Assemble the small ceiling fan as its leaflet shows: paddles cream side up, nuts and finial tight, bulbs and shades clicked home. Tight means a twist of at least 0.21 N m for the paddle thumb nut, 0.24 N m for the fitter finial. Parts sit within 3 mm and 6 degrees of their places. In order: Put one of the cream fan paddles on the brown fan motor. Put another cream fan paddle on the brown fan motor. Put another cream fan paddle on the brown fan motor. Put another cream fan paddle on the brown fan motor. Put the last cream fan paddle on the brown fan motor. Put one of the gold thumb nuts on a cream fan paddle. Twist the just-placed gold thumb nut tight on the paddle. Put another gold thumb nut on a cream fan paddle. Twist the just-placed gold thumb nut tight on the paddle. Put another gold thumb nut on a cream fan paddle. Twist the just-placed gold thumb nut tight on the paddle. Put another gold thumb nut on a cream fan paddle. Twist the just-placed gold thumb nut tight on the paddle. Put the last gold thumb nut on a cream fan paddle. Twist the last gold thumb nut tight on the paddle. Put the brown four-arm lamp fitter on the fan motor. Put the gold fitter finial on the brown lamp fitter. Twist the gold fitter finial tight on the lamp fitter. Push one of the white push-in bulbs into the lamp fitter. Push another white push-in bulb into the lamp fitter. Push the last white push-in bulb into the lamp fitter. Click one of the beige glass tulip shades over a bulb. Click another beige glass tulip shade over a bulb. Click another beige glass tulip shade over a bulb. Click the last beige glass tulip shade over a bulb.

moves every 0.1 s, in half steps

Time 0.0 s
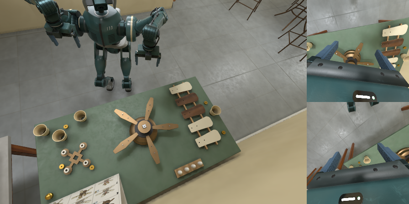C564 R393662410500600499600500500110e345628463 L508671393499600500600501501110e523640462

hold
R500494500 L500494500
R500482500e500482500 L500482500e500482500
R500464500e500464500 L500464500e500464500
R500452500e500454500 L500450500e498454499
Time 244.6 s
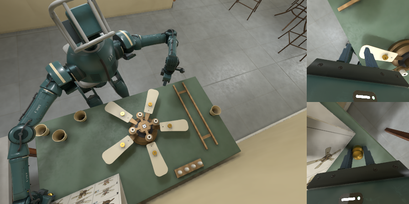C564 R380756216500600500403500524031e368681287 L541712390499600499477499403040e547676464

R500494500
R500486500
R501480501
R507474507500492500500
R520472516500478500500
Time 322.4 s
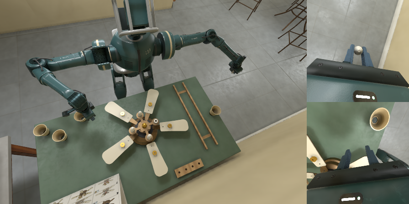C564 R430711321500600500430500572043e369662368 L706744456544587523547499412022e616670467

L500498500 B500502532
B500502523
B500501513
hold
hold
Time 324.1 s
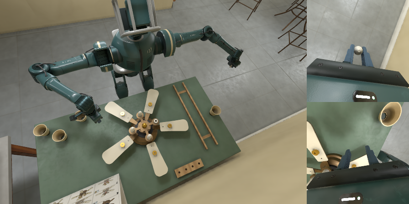C564 R437711319500600500426500568043e375662360 L705744469543587525552499415022e614673479

L498500504e500508506
L499500502500498500500e499512508
Le498510506
L500502500
hold
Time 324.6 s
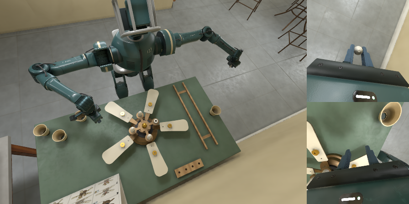C564 R437711319500600500426500568043e375662360 L705744469543587526553499415022e613675480

Re501500498 Le498508504
L499500502
hold
Re501500498 L499502502e498510504
R496502498500500500540 L494500498499500502500e498510506
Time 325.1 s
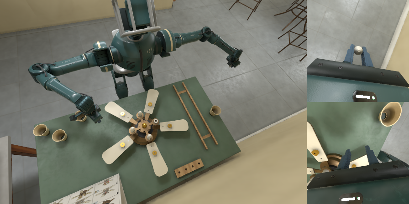C564 R437711319500600500426500568044e375662360 L705744469543587526553499415022e613676480

R487504495500500500540 L486498487499504502500e495502513
R470510489500500500540 L471494477501506503500e487492525
R445518481500498500533 L451488458499510502500e482490538
R422528474 L431482443498516504500
R402534465500498500500 L414478427500520506500
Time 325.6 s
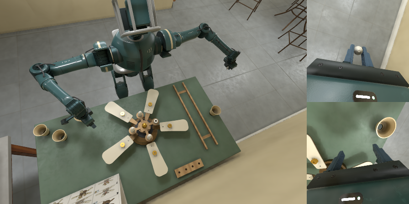C564 R424716314500600500426500567089e371668364 L692741459543588521544500410022e609675488

R389540460500496500500 L401476415500522506500
R385540458 L396478411500522506500
R383540459 L396478413500522506500
R383540459497496501500 L394476412498524506500e490498513
R389540460 L394476412498524504500e499506502
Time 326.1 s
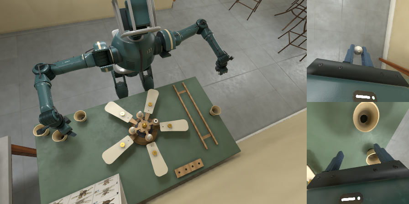C564 R393726304500600500423500564091e366678373 L664735436543590511525501403022e605672495

R400536464 L395476410498522504500
R419528470499498502500 L397478409500522504500
R444520479 L396480411500524504500
R468510484 L395478410498524504500
R486504492 L395478410498524504500
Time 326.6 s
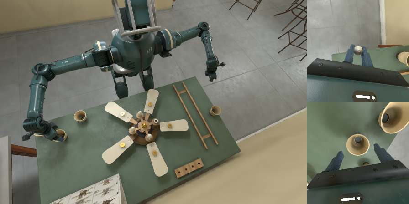C564 R377732298500600500423500564091e366677372 L636728414542591502504500400022e608673489

L394478407498524504500
L395478410498524504500
L396478411499524502500
L396478411499524502500
L395476410497524501500e527512375
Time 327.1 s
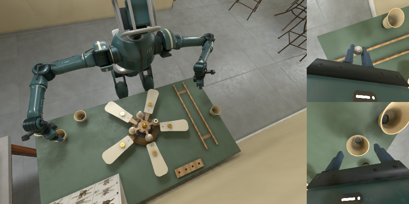C564 R377732298500600500423500564091e366677372 L608722390540591492482499402022e618678466

L395476410498522499500e519502367
L396476411498522499500e504498361
L393476409498524499500e491490355
L391476409498524499500e476462362
L392476411498524499500e463432372
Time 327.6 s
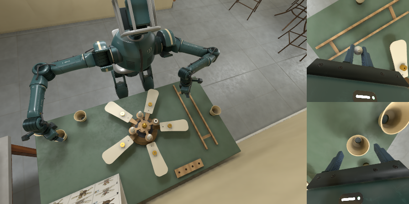C564 R377732298500600500423500564091e366677372 L580716368539591483462499408022e617675430

L394476412496524498500e449422383
L394474412496524498500e438436389
L392474411496524498500e425444395
L394476412496524498500e418456405
L392474411497524497500e414468412
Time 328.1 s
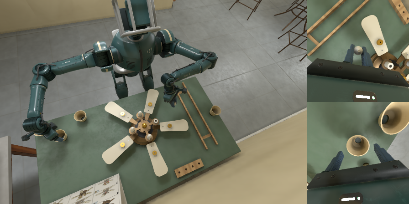C564 R377732298500600500423500564091e366678372 L552709345537589473444499417021e600658401

L392474411497524497500e410480419
L399476416497524497500
L408478424497522497500
L425482436497518497500
L446488453498512499500
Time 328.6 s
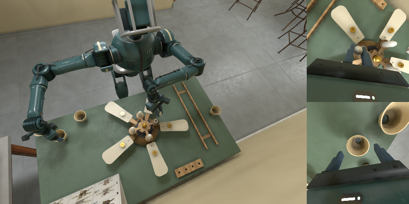C564 R377732298500600500423500564091e366678372 L528704326535587466430500429021e577655383

L469492472498508499500
L488496488
hold
hold
L503506493
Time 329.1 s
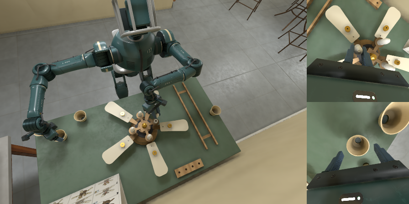C564 R377732298500600500423500564091e366678372 L526703324534587464428500431021e572655381

L506512485500502500500
L506528485
L505542489500502500500
L503548493
L502546496500502500500
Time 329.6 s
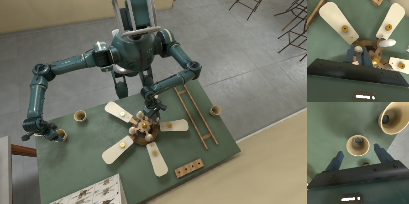C564 R377732298500600500423500564091e366678372 L527712321534587464427500432021e573659380

L500530500
L499518502
hold
hold
hold
L501506498
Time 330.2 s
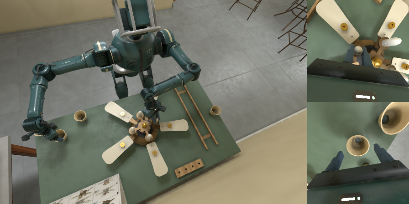C564 R377732298500600500423500564091e366678372 L527716321533587464427500432022e573662380

L501514498e496498498
L500518500e498500499
L500520500
L500524500
hold
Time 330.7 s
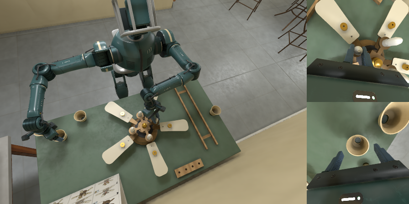C564 R377732298500600500423500564091e366678372 L526717321534586463427499432022e572661380

L503524499
L503522499
L503518499
L503510499
L503504499
L503498499
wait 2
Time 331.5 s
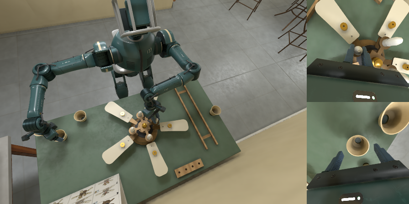C564 R377732298500600500423500564091e366678372 L526717321534587463427500432021e573661380

L503498499500500500515
hold
L500498500
hold
hold
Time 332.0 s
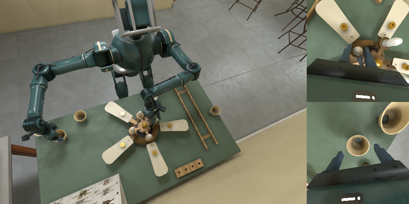C564 R377732298500600500423500564091e366678372 L527716321534587463427500432036e573661380

hold
R500508500 L500494500
R500520500 L500486500
R499536502 L500472500
R499544502 L502458501
R499540502 L506440502501498503500
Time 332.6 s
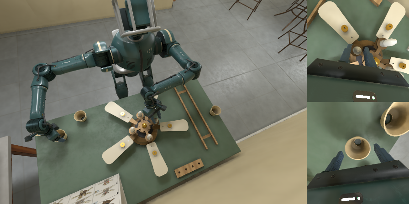C564 R377739298500600500423500564091e366678372 L527711321534587463427500432036e573658380

R500528500500500500460 L513426505502496505540
R500514500500500500460 L527414509503492508540
R500504500500500500460 L542410513502490510540
R500500500500500500460 L559426519503488512540e544470536
R500498500500500500490 L577452524505486513534e556484541
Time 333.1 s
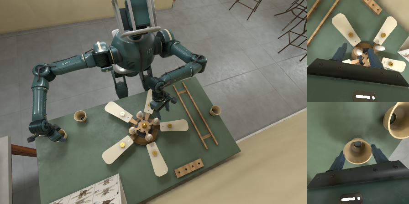C564 R377742298500600500423500564074e366678372 L535690323530590468432496427066e579650386

R500498500500500500490 L599492529506484516500e573508548
R500500500500500500490 L611526531506484516500e583530555
L618550534505482513500e585540562
L620558535505482513500e577542565
L620560535507484514500e571546569
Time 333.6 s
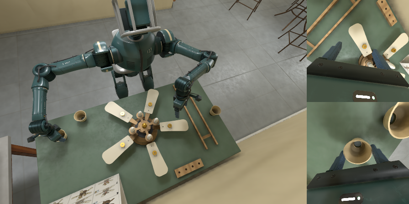C564 R377742298500600500423500564074e366678372 L564696331522595476445492417091e600657401

L623560537508484512500e563546572
L622560536508482512500e551540569
L621560538508482512500e542538565
L622558536508482512500e533536560
L620558535508484512500e526530557
